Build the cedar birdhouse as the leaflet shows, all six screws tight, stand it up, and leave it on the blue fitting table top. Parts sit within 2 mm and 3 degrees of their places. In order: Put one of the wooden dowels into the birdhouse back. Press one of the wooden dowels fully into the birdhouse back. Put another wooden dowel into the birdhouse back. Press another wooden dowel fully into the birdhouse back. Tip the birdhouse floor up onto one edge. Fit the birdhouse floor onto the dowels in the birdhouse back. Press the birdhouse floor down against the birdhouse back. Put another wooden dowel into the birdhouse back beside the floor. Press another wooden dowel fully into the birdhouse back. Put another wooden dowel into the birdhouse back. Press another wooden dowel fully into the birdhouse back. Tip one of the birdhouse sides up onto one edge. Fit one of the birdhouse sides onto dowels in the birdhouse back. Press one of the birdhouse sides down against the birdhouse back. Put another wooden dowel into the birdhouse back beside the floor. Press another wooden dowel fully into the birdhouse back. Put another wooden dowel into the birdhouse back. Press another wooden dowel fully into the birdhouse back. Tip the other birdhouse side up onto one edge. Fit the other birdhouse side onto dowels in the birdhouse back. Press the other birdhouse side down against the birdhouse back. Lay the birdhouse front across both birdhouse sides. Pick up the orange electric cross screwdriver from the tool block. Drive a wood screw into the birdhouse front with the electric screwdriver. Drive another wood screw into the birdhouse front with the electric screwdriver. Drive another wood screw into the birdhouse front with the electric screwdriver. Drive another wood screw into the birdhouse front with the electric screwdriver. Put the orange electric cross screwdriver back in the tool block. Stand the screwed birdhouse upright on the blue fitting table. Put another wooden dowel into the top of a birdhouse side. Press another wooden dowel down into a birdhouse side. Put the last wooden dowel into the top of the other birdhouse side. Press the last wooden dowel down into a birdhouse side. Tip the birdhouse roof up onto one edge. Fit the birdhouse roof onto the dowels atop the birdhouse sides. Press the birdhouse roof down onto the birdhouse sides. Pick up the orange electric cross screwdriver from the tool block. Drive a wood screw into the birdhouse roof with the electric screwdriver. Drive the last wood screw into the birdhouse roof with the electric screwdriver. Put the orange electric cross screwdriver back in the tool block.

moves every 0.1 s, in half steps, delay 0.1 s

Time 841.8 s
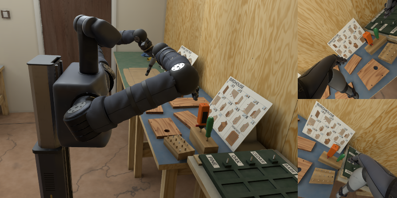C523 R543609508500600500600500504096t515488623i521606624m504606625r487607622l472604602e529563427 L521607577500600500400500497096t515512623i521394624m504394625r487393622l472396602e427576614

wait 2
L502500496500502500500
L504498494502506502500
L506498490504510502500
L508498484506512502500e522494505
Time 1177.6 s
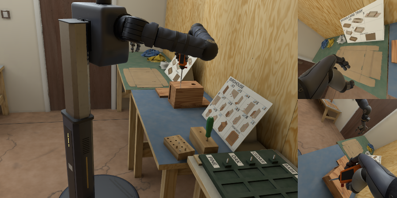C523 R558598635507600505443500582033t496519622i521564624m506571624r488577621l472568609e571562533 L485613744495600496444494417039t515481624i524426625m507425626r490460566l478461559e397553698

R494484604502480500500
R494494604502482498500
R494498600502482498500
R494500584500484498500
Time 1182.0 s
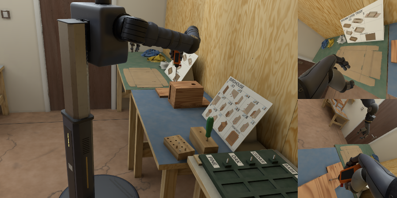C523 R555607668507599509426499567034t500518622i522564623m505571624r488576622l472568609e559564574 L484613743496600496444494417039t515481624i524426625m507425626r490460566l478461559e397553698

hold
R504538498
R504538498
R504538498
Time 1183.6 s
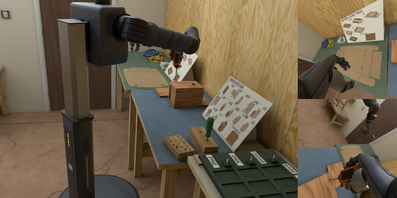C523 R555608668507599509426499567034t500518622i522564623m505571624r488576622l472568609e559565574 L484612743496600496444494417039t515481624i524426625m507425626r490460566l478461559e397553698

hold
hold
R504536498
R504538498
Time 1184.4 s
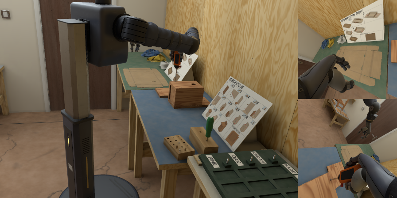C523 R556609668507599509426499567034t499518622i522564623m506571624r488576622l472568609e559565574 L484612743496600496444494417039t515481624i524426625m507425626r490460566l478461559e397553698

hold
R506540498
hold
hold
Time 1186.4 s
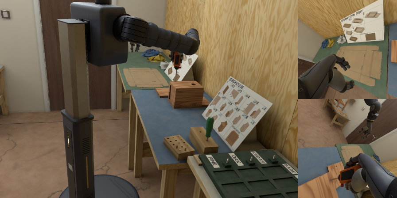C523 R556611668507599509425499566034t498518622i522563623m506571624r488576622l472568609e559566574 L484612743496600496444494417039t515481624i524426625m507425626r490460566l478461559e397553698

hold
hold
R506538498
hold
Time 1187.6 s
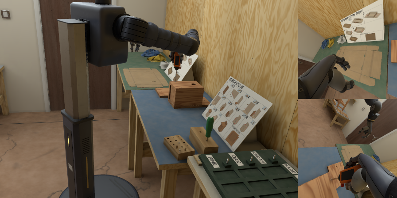C523 R556611668507599510425499566034t498518622i522563623m506571624r488576622l472568609e558567574 L484612743496600496444494417039t515481624i524426625m507425626r490460566l478461559e397553698

hold
hold
R504540498
hold
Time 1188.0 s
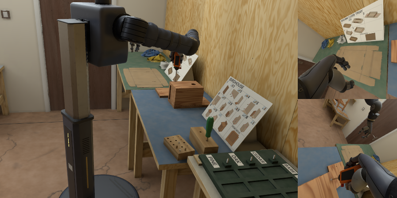C523 R556612668506599510425498566034t497518622i522563623m506571624r488576622l472568609e558567574 L484612743496600496444494417039t515481624i524426625m507425626r490460566l478461559e397553698

R506540498
R506540498
hold
hold
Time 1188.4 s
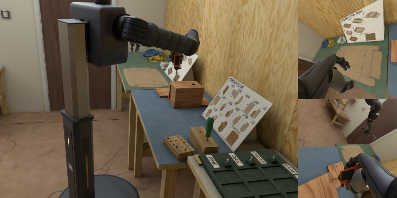C523 R556612668507599510425499566034t497518622i522563623m506571624r488576622l472568609e558567574 L484612743496600496444494417039t515481624i524426625m507425626r490460566l478461559e397553698

R506540498
hold
hold
R506540498
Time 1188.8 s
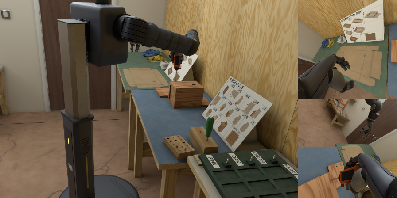C523 R556612668507599510425499566033t496518621i522562623m506571624r488576622l472568609e558567574 L484612743496600496444494417039t515481624i524426625m507425626r490460566l478461559e397553698

R506540496
hold
hold
R506540498
hold
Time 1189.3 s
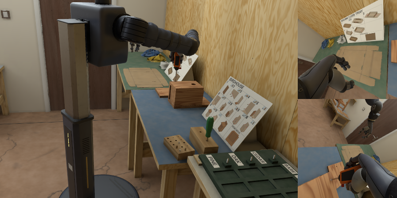C523 R556612668507599510425498566033t496518621i522562623m506571624r488576622l472568609e558567574 L484612743496600496444494417039t515481624i524426625m507425626r490460566l478461559e397553698

hold
hold
hold
hold
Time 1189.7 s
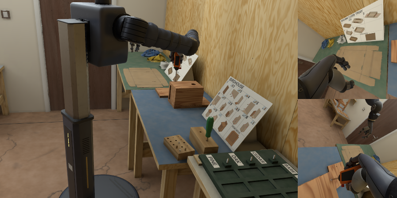C523 R555612668507599510425499566033t496518621i522562623m506570624r488576622l472568609e558567574 L484612743496600496444494417039t515481624i524426625m507425626r490460566l478461559e397553698

hold
hold
hold
hold
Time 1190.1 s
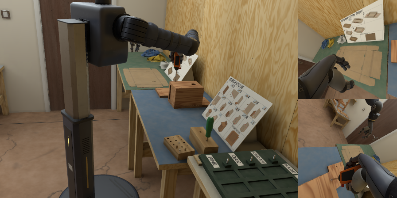C523 R555612668507599510425499566033t496518621i522562623m506570624r488576622l472568609e558567574 L484612743496600496444494417039t515481624i524426625m507425626r490460566l478461559e397553698

hold
R506524498
R506506498
R508484500
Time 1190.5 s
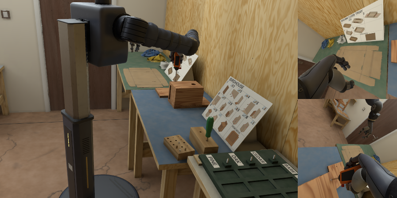C523 R555612668507599509425499566033t496518621i522562623m506571624r488576622l472568609e558567574 L484612743496600496444494417039t515481624i524426625m507425626r490460566l478461559e397553698

R506464500
R500454500t510538488i498482494m499489497r500495499
R496454498t506537488i498480494
R498472498500502500500
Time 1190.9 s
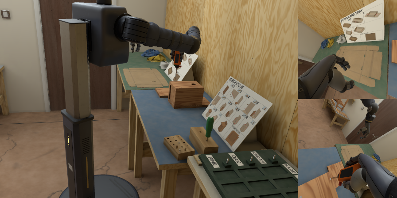C523 R557606668505600507426499567036t506519623i522568624m505572625r487575622l472568609e559564574 L485613744495600496444494417039t515481624i524426625m507425626r490460566l478461559e397553698

Rt505537488r501495499
R502500500
Rt505537488
hold
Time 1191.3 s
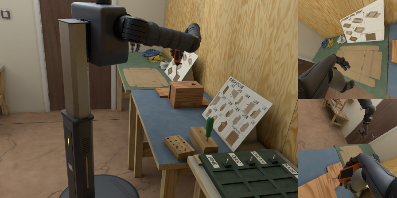C523 R557603668505600507427499568035t503519623i522567625m505572625r487575622l472568609e559563574 L484613744495600496444494417039t515481624i524426625m507425626r490460566l478461559e397553698

Rt505537488r502495499
R496496496
Rt505537489i498482494
hold
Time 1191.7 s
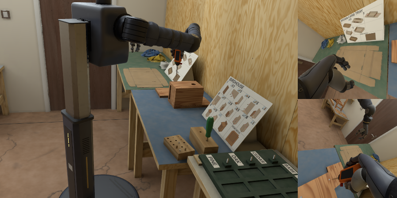C523 R556603668505600507427499568035t500519622i522566625m505572625r488576622l472568609e559563574 L484613744495600496444494417039t515481624i524426625m507425626r490460566l478461559e397553698

hold
R500498484500508500500t506537488i499484494
R505498468500516500500
R511498452502526500500
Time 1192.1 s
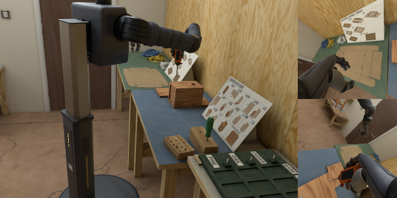C523 R556603667505600507428499569034t498519622i521564624m505571625r488576622l472568609e560563572 L485613744495600496444494417039t515481624i524426625m507425626r490460566l478461559e397553698

R513498442502534500500e534502419
R513498436500536500500
R514498434500536500500
R513498436500538500500
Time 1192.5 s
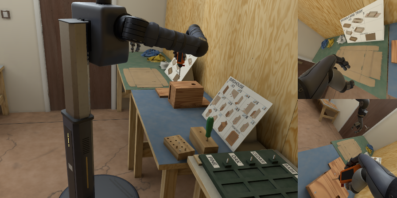C523 R559603656507600506445499584034t496519622i521564624m505571625r488576622l472568609e567564556 L485613744495600496444494417039t515481624i524426625m507425626r490460566l478461559e397553698

R515498438500538500500
R515498438500536500500
R515498436500536500500t507537489
R515498436500538500500
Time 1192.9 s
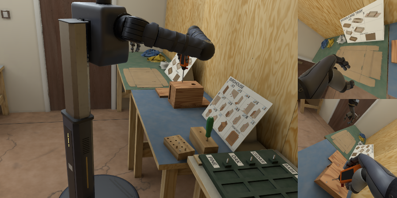C523 R563603642508600504470499595034t496519622i521564624m505571625r488576622l472568609e570564539 L485613744495600496444494417039t515481624i524426625m507425626r490460566l478461559e397553698

R513498436500538502500
R513498438500538502500
R515498438498538500500
R515498438498538500500
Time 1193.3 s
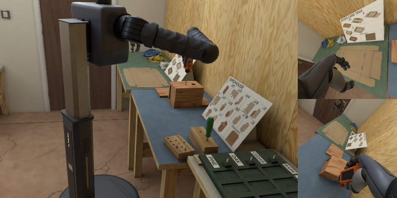C523 R566603629508600502498498600034t496519622i521564624m505571625r488576622l472568609e570563525 L485613744495600496444494417039t515481624i524426625m507425626r490460566l478461559e397553698

R515498436500538500500e493484442
R515498436500536500500
R515496436498536500500
R513498436498538500500
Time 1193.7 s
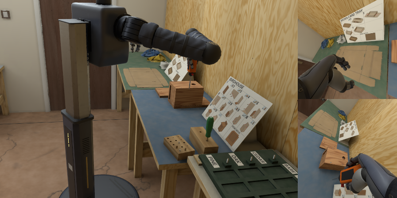C523 R570603615508600500525498597034t496519622i521564624m505571625r488576622l472568609e569561512 L485613744495600496444494417039t515481624i524426625m507425626r490460566l478461559e397554698

R513500438500538500500
R515498438500538500500
R517496438498536500500
R515498436498536500500
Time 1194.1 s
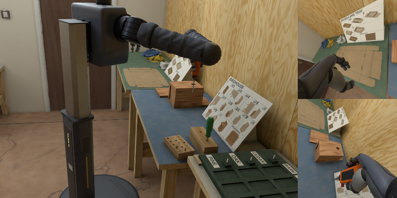C523 R573603602507600498551498586034t496519622i521564624m505571625r488576622l472568609e566559502 L485613744495600496444494417039t515481624i524426625m507425626r490460566l478461559e397553698

R515500436498538500500
R515498436498538500500
R515498438498536500500
R515498438498536498500
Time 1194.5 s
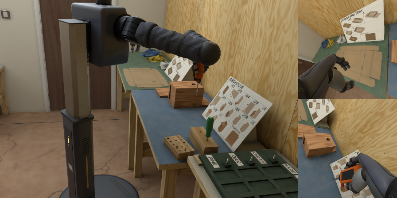C523 R576603589506600495573499569034t496519622i521564624m505571625r488576622l472568609e562557493 L485613744495600496444494417039t515481624i524426625m507425626r490460566l478461559e397553698

R515500438500538498500
R513506436500538500500
R514514434498538500500
R514524434498538500500
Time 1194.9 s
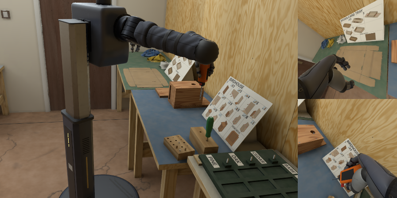C523 R580604575505600494589499546034t496519622i521564624m505571625r488576622l472568609e557554485 L485613744495600496444494417039t515481624i524426625m507425626r490460566l478461559e397553698

R514536434498536500500
R510542432500536500500
R506544430500538500500
R500546428498538500500
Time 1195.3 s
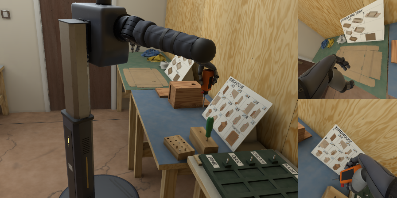C523 R583611561503600492598499520034t496519622i521564624m505571625r488576622l472568609e553552479 L485613744495600496444494417039t515481624i524426625m507425626r490460566l478461559e397554698

R496546428498538500500
R490544428500536500500
R486540430500534500500
R483534440498530500500
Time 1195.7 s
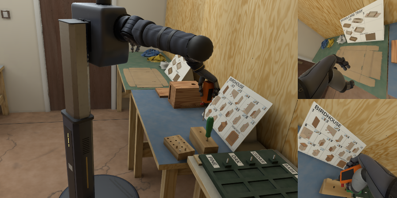C523 R582621546500600492600499493034t496519622i521564624m505571625r488576622l472568609e548549474 L485613744495600496444494417039t515481624i524426625m507425626r490460566l478461559e397553698

R487526456498522500500
R493514478498512500500
hold
R500498500
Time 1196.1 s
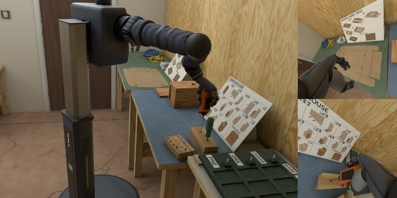C523 R580627536499600492597499476033t496519622i521564624m505571625r488576622l472568609e546547472 L485613744495600496444494417039t515481624i524426625m507425626r490460566l478461559e397553698

Ri500485494m501489496r500495499
hold
hold
hold
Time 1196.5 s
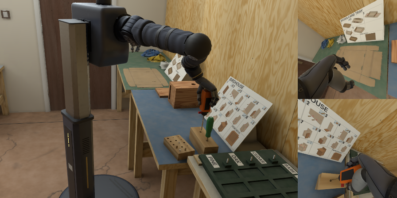C523 R580628536499600492597499476033t496519622i522563624m506571625r488576622l472568609e547547472 L485613744495600496444494417039t515481624i524426625m507425626r490460566l478461559e397553698

hold
hold
R500498502
hold
R500496502
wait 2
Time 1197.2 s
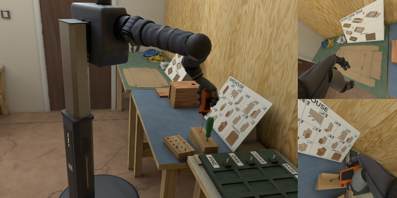C523 R580627536499600491597499476033t496519622i522563624m506571625r488576622l472568609e547547472 L485613744495600496444494417039t515481624i524426625m507425626r490460566l478461559e397553698

R496506500500502502500
R494512500
R496518498
R498520498
